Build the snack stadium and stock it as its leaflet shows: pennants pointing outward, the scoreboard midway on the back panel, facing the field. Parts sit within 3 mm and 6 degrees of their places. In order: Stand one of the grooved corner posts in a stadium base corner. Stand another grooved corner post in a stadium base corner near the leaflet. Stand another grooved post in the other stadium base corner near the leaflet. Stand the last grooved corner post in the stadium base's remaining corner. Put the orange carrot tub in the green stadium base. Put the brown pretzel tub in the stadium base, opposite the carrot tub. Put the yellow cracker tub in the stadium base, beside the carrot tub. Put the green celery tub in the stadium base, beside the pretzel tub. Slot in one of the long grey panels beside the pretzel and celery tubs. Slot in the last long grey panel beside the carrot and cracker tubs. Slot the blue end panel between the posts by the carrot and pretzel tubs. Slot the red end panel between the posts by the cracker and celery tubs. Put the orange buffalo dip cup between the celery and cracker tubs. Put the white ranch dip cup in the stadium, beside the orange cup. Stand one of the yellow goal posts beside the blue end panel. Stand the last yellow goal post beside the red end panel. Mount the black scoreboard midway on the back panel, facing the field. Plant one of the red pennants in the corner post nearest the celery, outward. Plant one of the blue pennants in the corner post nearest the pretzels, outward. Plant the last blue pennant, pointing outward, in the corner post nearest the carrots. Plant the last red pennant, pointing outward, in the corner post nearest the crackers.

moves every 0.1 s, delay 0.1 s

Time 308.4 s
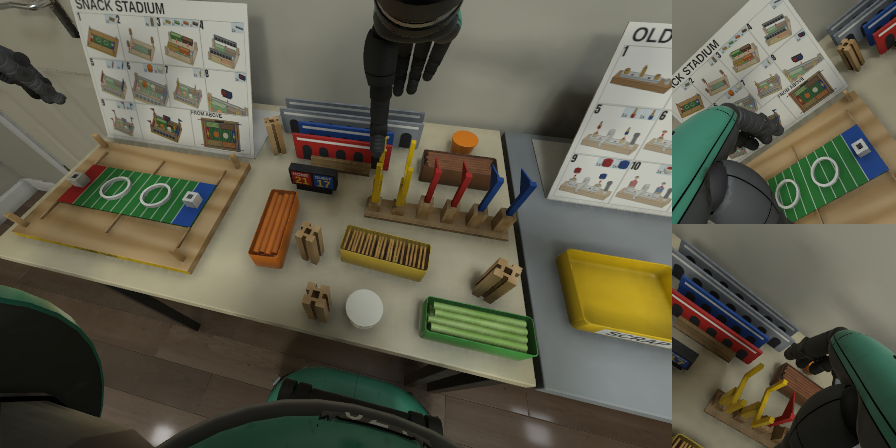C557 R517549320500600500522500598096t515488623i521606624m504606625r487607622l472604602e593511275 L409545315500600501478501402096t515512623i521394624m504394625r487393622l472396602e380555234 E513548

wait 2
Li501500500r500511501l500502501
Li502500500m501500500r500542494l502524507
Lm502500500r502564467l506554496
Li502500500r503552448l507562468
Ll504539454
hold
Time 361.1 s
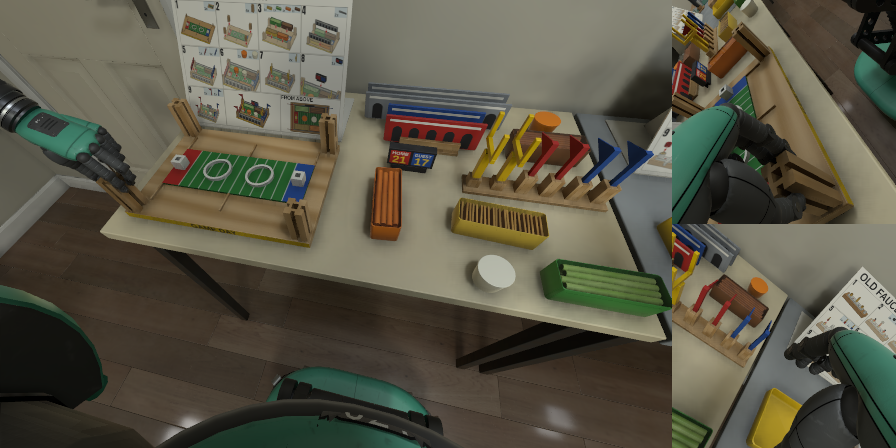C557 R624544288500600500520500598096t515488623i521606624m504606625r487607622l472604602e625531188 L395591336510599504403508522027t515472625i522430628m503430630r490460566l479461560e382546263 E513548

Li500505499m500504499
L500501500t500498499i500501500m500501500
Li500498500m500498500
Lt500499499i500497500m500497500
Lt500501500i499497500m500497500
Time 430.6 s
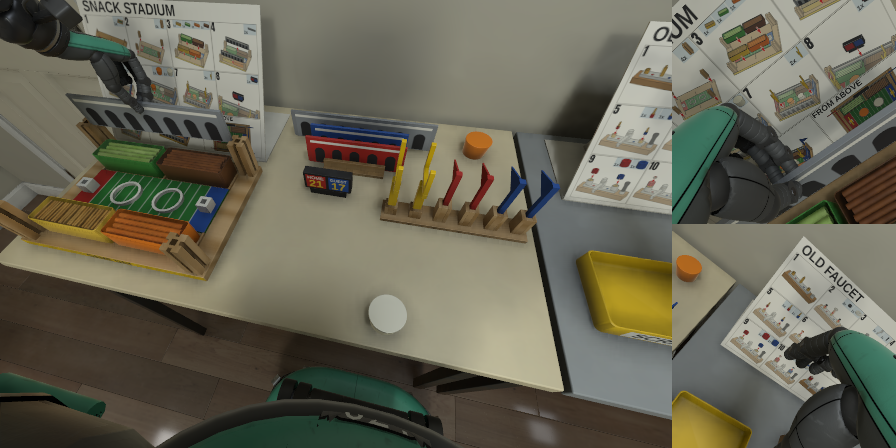C557 R624545288500600500520500598096t515488623i521606624m504606625r487607622l472604602e626531188 L406574369503600492475493403001t515461625i521444624m504445622r490460566l479461559e382533268 E513548

L500502500
hold
hold
L500508499
L500517499
L500523499500500499500
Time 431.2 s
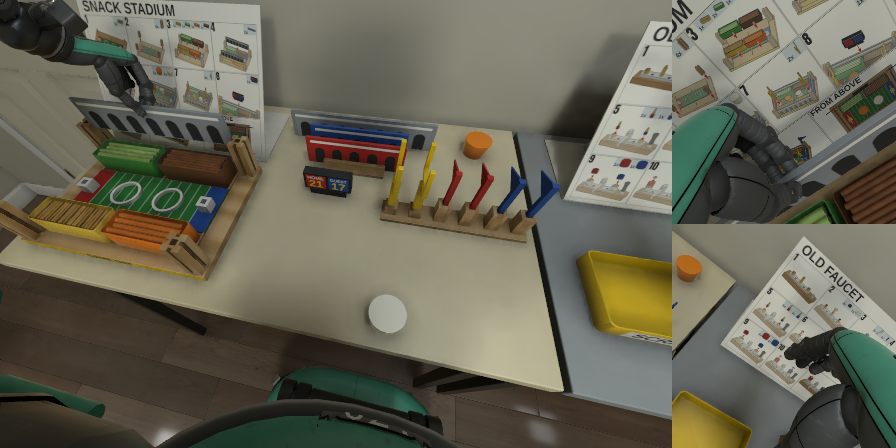C557 R624545288500600500520500598096t515488623i521606624m504606625r487607622l472604602e625531188 L406577369503600492475493403001t515461625i521444624m504445622r490460566l479461559e382533267 E513548

L500523500
L500523499
L500523499
L500521499501501500500
L500519500
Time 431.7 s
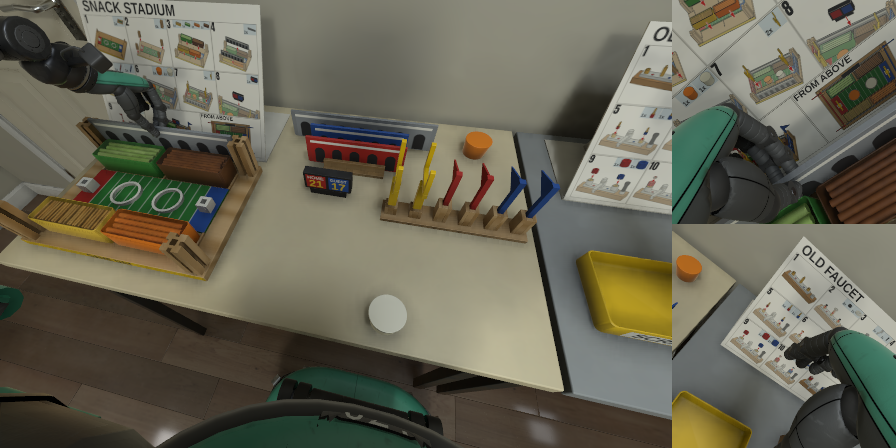C557 R624545288500600500520500598096t515488623i521606624m504606625r487607622l472604602e626531188 L406589369504600492475494403001t515461625i521444624m504445622r490460566l479461559e382535267 E513548

L500512500
hold
L500500499
hold
hold
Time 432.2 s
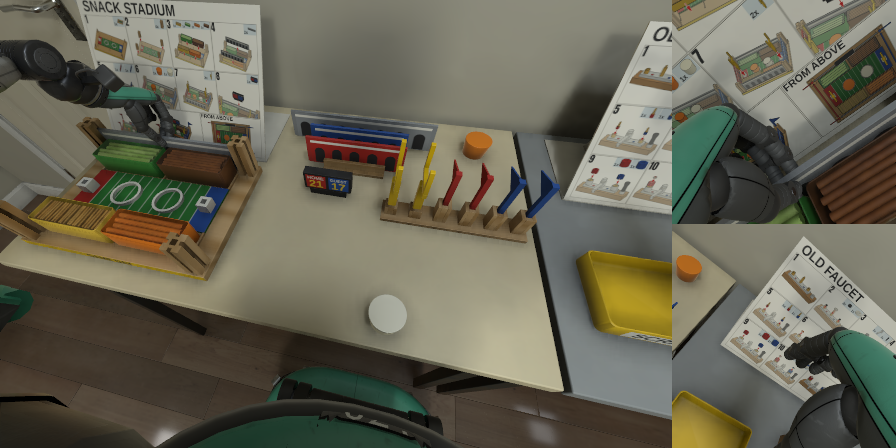C557 R624545288500600500520500598096t515488623i521606624m504606625r487607622l472604602e625531188 L406593369504600493474494404001t515461625i521444624m504445622r490460566l479461559e382535267 E513548

hold
Lt499498499i500503499m500503499
L500501500t501500500i500501500m500501500
Lt500501500i500499500m500499500
L500500499t500501500i500498500m500498500
L500499499t500501500i500497500m500497500
L500496500t500502500i500497500m500497500
L500486500t500509500i500492501m500491502
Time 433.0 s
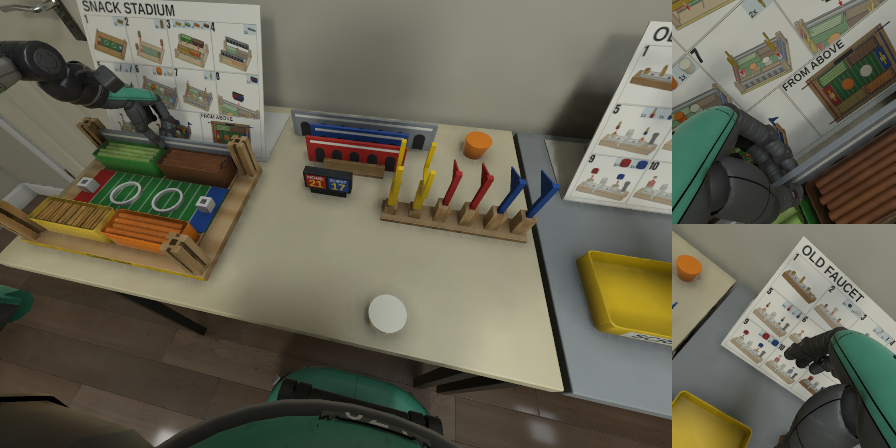C557 R624545288500600500520500598096t515488623i521606624m504606625r487607622l472604602e626531188 L406593369504600493474494404006t516463625i522442624m504443622r490460566l479461559e382535267 E513548

L500474501i501492501m501491502
L500463501i502495501m501494502
L500456501i502499500m502499501
L502452501i501501500m501501501
L508453501e502494506
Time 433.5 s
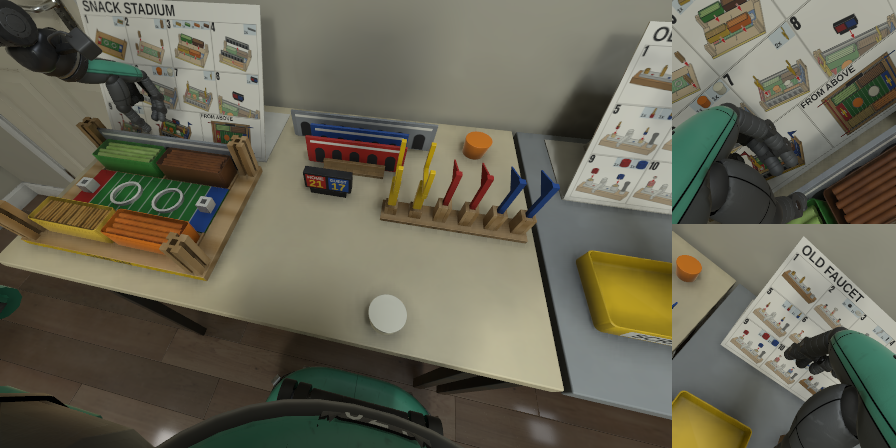C557 R624545288500600500520500598096t515488623i521606624m504606625r487607622l472604602e626531188 L406579369504600493474495404023t515472625i523434625m505434624r490460566l479461559e382533267 E513548

L522461503500499500500e505495512
L537471506e508497517
L550485507501499501500e511501522
L555493508
L558499508
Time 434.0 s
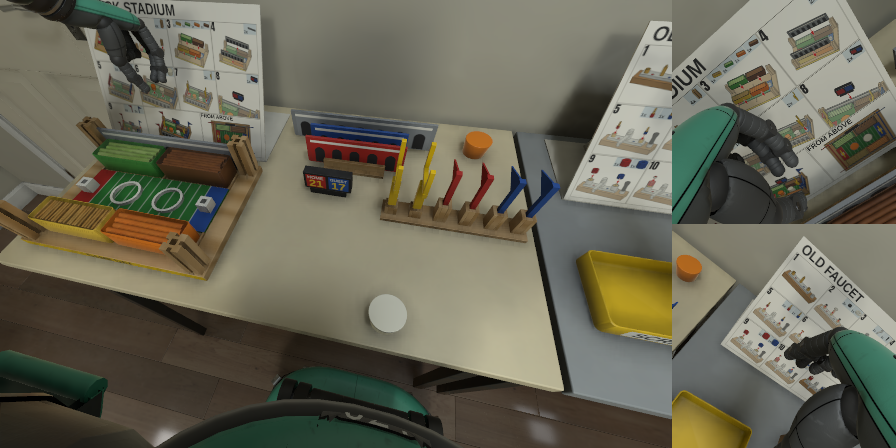C557 R624544288500600500520500598096t515488623i521606624m504606625r487607622l472604602e625531188 L422562371503600494475495403022t516472625i524435625m506435625r490460566l479461559e386532275 E513548

L558499508501500500500
L558499508
L557499508501499500500
L557499508502499500500
L558499507502499501500e528500527
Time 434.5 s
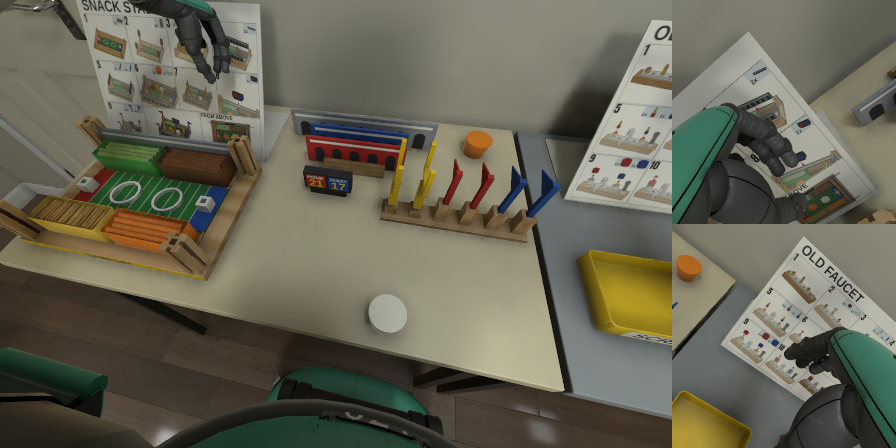C557 R624544288500600500520500598096t515488623i521606624m504606625r487607622l472604602e626531188 L451561375503600495476496403022t516472625i524435625m506435625r490460566l479461559e397535289 E513548

L558498507e531497527
L557498508
L557499508501499500500
L558499508502499500500
L558499507
